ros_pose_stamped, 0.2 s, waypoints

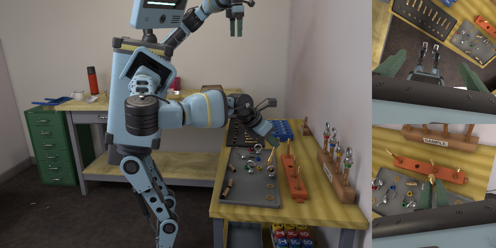R 447 -478 176, 64 13 -75, 19 -98 0, 10. L 453 26 537, 1 0 -100, 0 -100 0, 110. Base. Camera 71 -1334 558, 8 95 -31, 99 -10 -6
right_pose: {position: {x: 0.4472, y: -0.4777, z: 0.1756}, orientation: {x: -0.932, y: -0.091, z: -0.349, w: 0.034}}
right_gripper: {position: 0.0098}
left_pose: {position: {x: 0.4534, y: 0.0260, z: 0.5368}, orientation: {x: -1.000, y: 0.000, z: -0.005, w: 0.001}}
left_gripper: {position: 0.1100}
base: {forward: 0.0000, left: 0.0000, turn_left: 0.000}

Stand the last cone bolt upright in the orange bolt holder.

right_pose: {position: {x: 0.4517, y: -0.4756, z: 0.1741}, orientation: {x: -0.923, y: -0.042, z: -0.383, w: 0.016}}
right_gripper: {position: 0.0003}
left_pose: {position: {x: 0.4533, y: 0.0263, z: 0.5363}, orientation: {x: -1.000, y: 0.000, z: -0.004, w: 0.001}}
base: {forward: -0.0001, left: 0.0001, turn_left: 0.000}
